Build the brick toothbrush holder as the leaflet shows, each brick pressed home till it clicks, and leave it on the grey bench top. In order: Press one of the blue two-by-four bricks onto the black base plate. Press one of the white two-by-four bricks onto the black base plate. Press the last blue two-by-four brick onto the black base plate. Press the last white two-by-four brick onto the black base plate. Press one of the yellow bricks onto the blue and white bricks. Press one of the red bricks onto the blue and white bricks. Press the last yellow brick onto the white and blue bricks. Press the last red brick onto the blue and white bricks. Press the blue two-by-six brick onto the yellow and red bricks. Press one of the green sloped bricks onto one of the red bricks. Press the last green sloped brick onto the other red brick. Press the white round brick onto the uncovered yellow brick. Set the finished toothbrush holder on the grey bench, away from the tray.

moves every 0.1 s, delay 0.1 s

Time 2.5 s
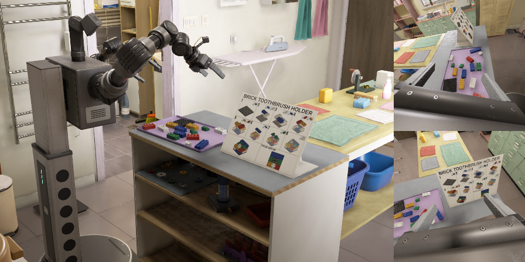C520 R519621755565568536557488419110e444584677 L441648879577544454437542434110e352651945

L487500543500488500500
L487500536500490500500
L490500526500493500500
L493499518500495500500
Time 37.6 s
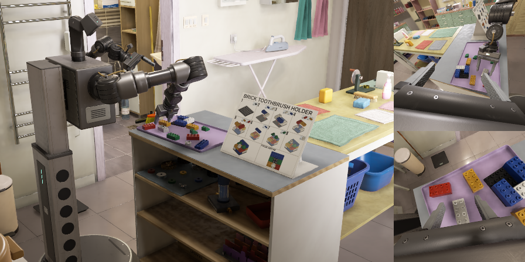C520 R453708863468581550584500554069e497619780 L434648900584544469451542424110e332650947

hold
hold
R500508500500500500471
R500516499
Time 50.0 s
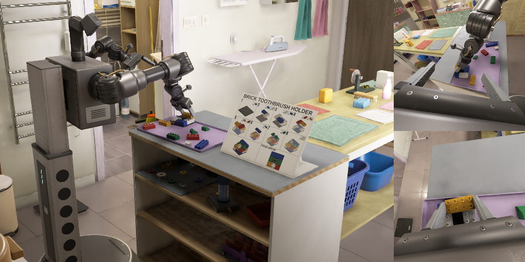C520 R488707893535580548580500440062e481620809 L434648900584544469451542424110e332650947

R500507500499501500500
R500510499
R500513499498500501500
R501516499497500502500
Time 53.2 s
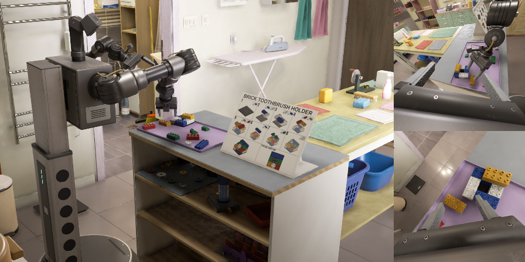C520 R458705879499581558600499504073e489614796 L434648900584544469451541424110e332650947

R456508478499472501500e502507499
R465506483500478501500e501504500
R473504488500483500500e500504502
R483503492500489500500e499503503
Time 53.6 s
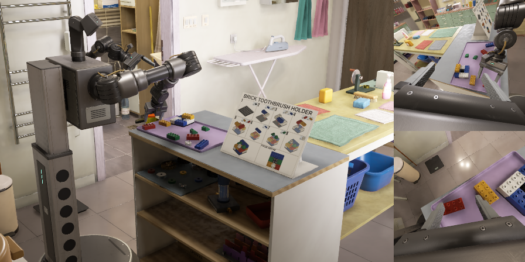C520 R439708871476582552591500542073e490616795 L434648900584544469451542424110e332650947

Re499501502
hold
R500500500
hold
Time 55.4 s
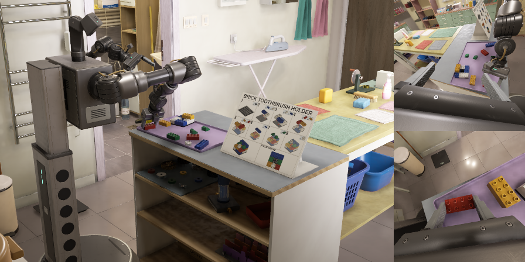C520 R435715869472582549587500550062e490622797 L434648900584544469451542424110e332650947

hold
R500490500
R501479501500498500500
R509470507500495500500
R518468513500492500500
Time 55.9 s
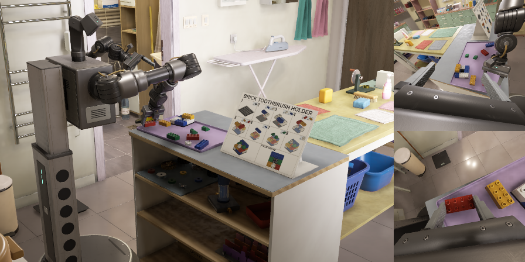C520 R435710869471582549586500552062e490619796 L434648900584544469451542424110e332650947

R530474522500490500500
R538485528500489500500
R542492531500489501500e494499510
R543494532500489500500
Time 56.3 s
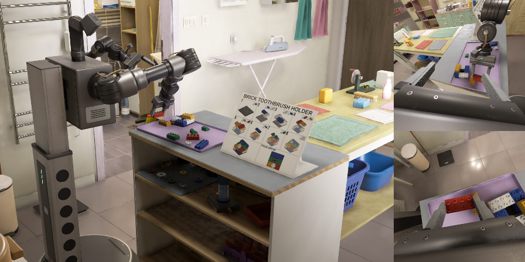C520 R448701879464582544577500564062e490613794 L434648899584544470451542424110e332650947

R544494532500489499500
R542494531500490499500
R538497528500491500500
R532500524501492500500
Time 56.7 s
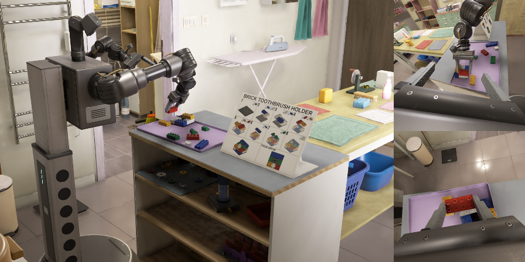C520 R466698892457583537566501575062e484615803 L434648900584544470451542424110e332650947

R521505516501495500500
R512509508500497499500
R505507503
hold
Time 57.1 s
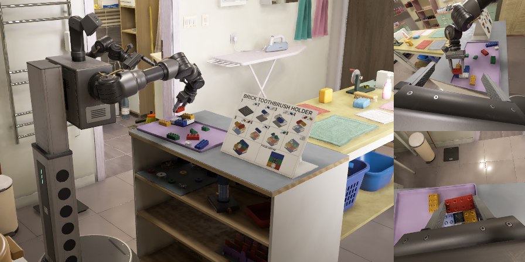C520 R474701897455583534560500580062e479622812 L434648900584544470451542424110e332650947

R500500500
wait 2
R500505499
R499510499500500501500
R500513499
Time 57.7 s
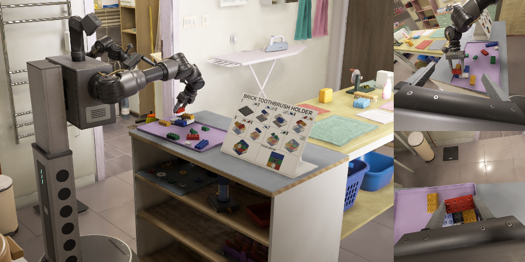C520 R474702897455583534561500580062e478623813 L434648900584544469451542424110e332650947

R500512500
R501510500
R501506499
R500503499
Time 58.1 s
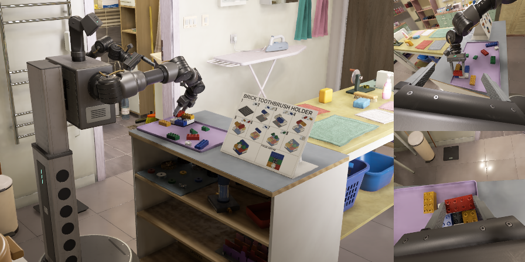C520 R474707897454582534560501580062e478627814 L434648900584544469451541424110e332650947

hold
hold
hold
R500503500
R500507500500499499500
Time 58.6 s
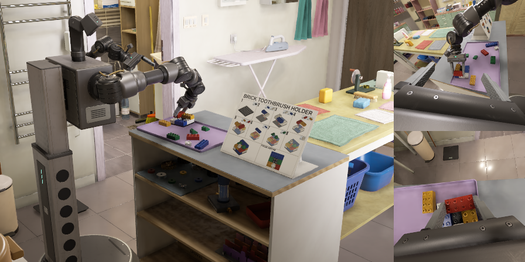C520 R474708897454582534560501580062e478627813 L434648900584544469451542424110e332650947

R500510499
R500514499499500498500
R500516499498500498500
R500515499497500498500
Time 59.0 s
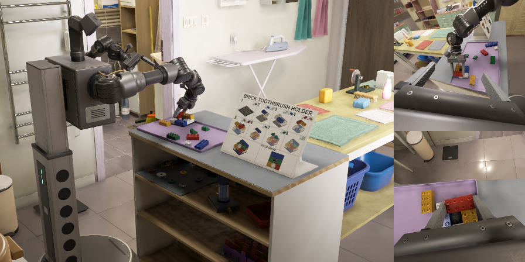C520 R474709897455582535560499580062e478628814 L434648899584544470451542424110e332650947

R500516499
hold
hold
hold
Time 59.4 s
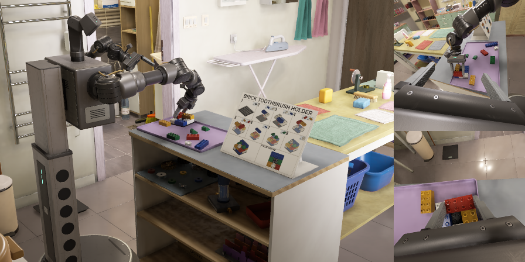C520 R474709897455583534560500580062e478629814 L433648899584544470451542424110e332650947

R500511499498500499500
R500507499499500500500
R500503499
R500501499500500500500
hold
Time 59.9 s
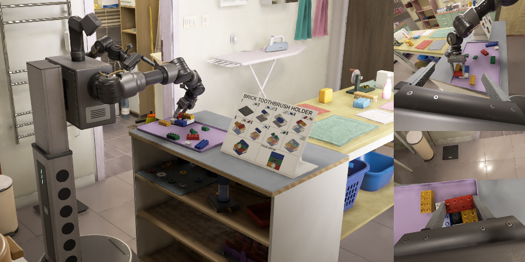C520 R474709897455582534560500580062e478628814 L434648900584544469451542424110e332650947

hold
R500500500
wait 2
R500500500500500500510
hold
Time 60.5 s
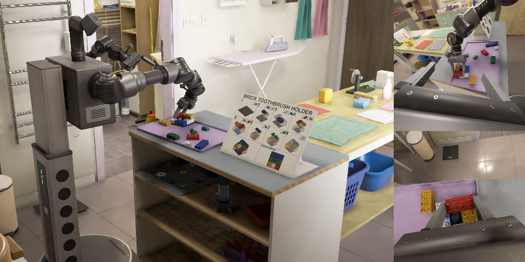C520 R474709897455582534560500580062e478628814 L434648900584544469451542424110e332650947

hold
hold
R500495500
R500485500500501500500
R499479499500508500500
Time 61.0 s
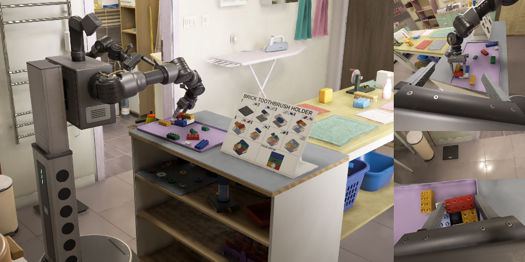C520 R474709897455582534560500580072e478627813 L434648900584544469451542424110e332650947

R497480497500518500500
R493484493500526501500
R489488490500530501500
R486493488501533500500
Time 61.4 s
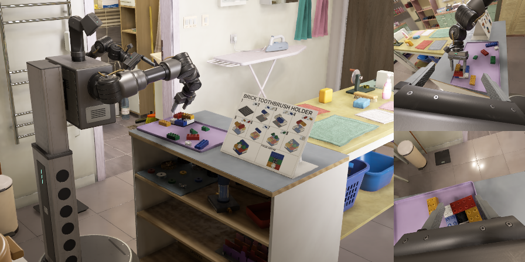C520 R473701896463582543576500565072e484620805 L434648900584544469451541424110e332650947

R484497487501533500500
R483500487501533500500
R484503487500533500500
R484505487500533500500
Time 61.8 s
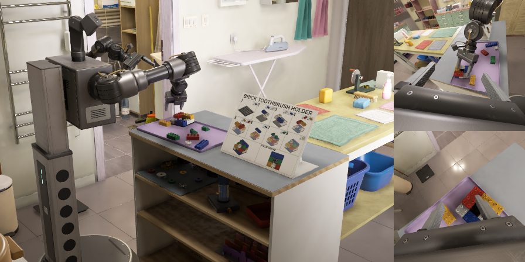C520 R467699891487582556597500522072e489617796 L434648900584544469451542424110e332650947

R484507488500533500500
R485509489501533500500
R486511490501534500500
R489513491500532500500
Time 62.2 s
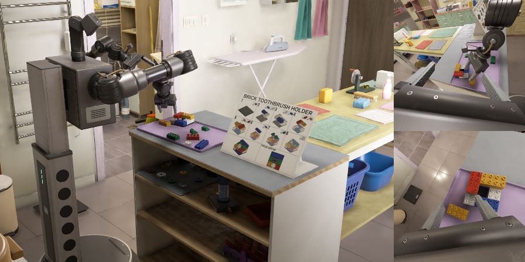C520 R460702886514581557597500475072e484616803 L434648900584544469451542424110e332650947

R492514494500528500500
R496513496500522500500
R499510498500517499500
R500506499499511499500
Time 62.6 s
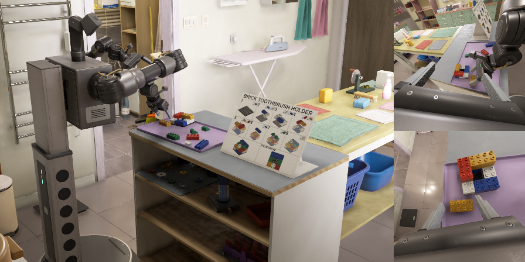C520 R456707883535581548580501440072e473618818 L434648900584544469451542424110e332650947

hold
R500501499500501500500
hold
hold
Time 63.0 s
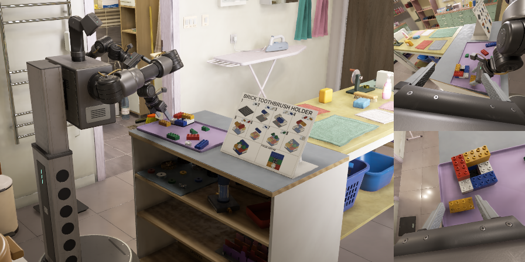C520 R456708883540581543574500433072e469619821 L434648900584544469451542424110e332650947

R500509500e498503502
R500517500
R500518500
R500513499
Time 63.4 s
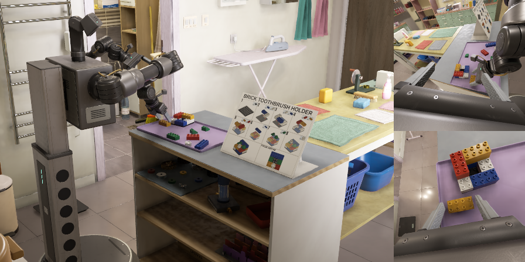C520 R456712883540581544574500432072e468621822 L434648900584544470451542424110e332650947

hold
R499502499
R500500500
hold
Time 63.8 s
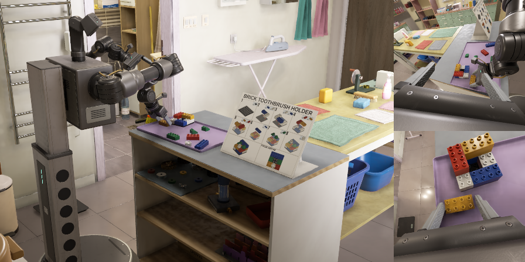C520 R456715883540581544574500432072e469624822 L434648900584544469451542424110e332650947

hold
R500500500500500500477
hold
hold
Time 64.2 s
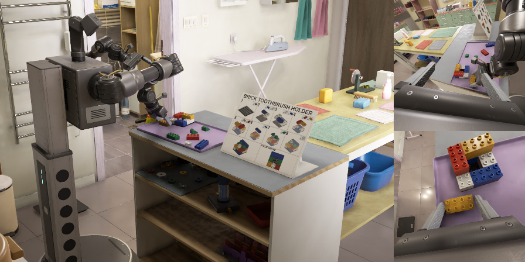C520 R456716883540581544574500433072e469624822 L434648900584544469451542424110e332650947

hold
hold
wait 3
R500489500
R502478500500499500500
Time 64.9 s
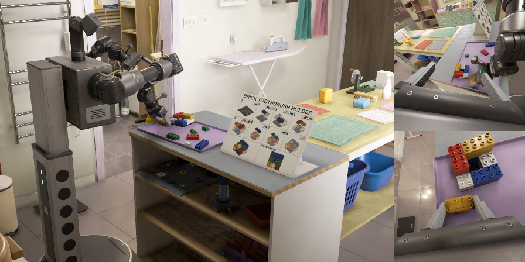C520 R456716883540581544574500433062e468624822 L434648900584544469451542424110e332650947

R510467501500497500500
R520463503500495500500
R530470505500495501500
R535483505500495500500
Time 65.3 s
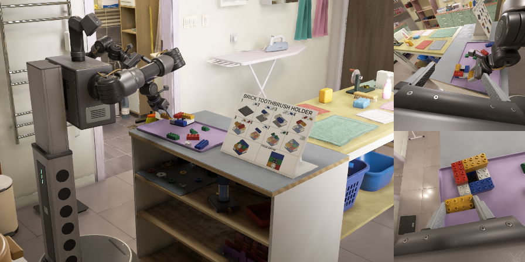C520 R460704883538581545576500435062e472615817 L434648900584544469451542424110e332650947

R528497504
R516506503500498500500
R505507502
hold
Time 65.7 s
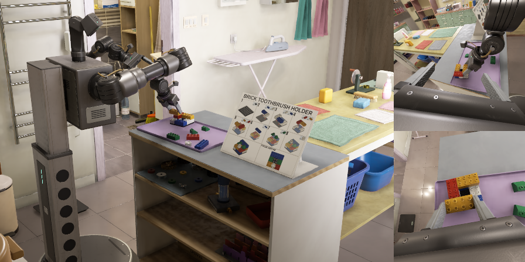C520 R471701885536581547580500439062e479615810 L434648900584544469451542424110e332650947

hold
hold
hold
R500505499501499500500
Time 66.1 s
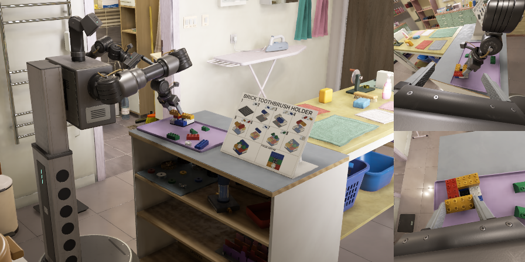C520 R472701885536581547580500440062e479615810 L434648900584544469451542424110e332650947

R500510499
R501513500
R501513501
R500510501e498505504
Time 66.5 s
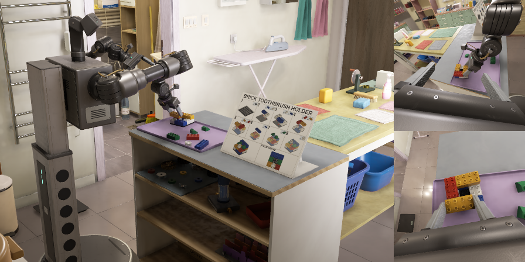C520 R472705885535581548580500440062e480618810 L434648900584544469451542424110e332650947

R500506500
R500502500
hold
hold
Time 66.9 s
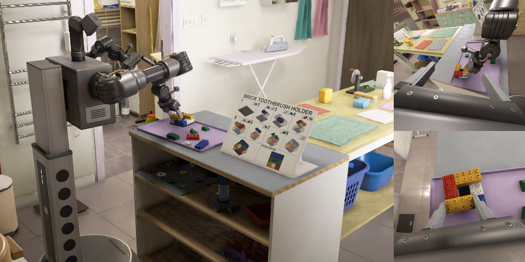C520 R472708885535580548580500440062e480619810 L434648900584544469451542424110e332650947

hold
hold
R500503500
R500507500499500500500
R500511499498500501500
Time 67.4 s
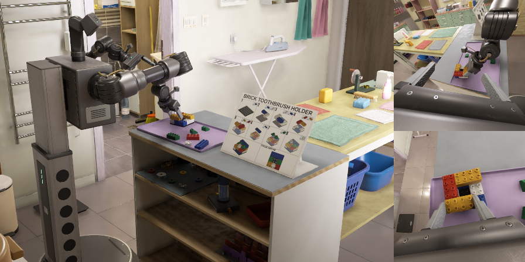C520 R472708885535580548580500440062e480620811 L434648900584544469451542424110e332650947

R500514499497500502500
R500516499
R501516499497500502500
hold
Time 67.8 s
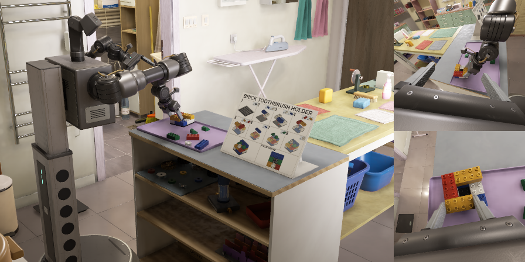C520 R472709885535581547580500440062e480621811 L434648899584544470451542424110e332650947

hold
hold
hold
R500511499497500502500
R500507499498500501500
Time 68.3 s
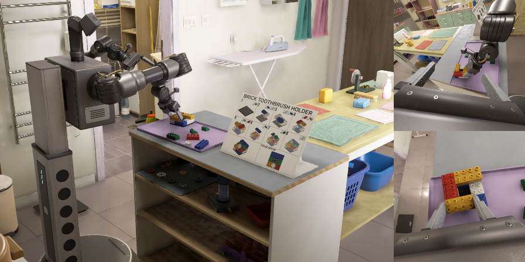C520 R472709885536580547580500440062e480621811 L433648899584544470451542424110e332650947

R500504499499500501500
R500501499
R500501500500500500500
hold
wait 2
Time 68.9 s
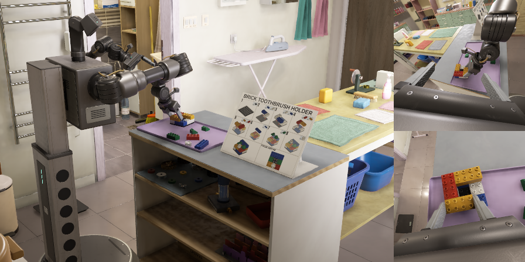C520 R472709885536580547580500440062e480621811 L434648900584544469451542424110e332650947

R500500500500500500510
R500500500500500500507
hold
R500500499
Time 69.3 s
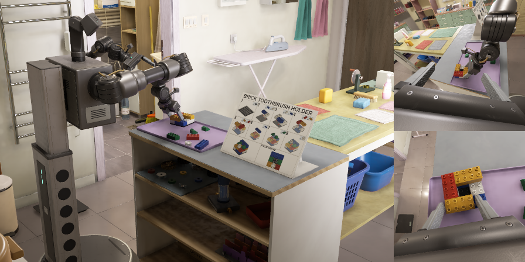C520 R472709886536581547580500440072e480621811 L434648900584544469451542424110e332650947

R500499499
R500491500
R501481498500501500500
R506478488500506500500
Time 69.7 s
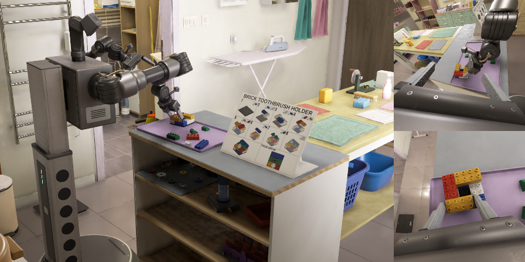C520 R472707885536581547580500440069e480620811 L434648900584544469451542424110e332650947

R511481476499512500500
R517492463499518501500e502486493
R522502454500522501500
R524508450500524500500e502490494
